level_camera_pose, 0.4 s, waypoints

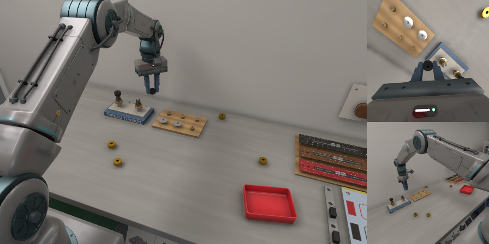R -106 490 890, 0 100 -1, -90 0 -44, 24. Base. Camera 1435, 2 58 81, 100 -3 0
R473623472500600499410500456024 B500500500

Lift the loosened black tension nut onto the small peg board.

R485625472500600499400500494018
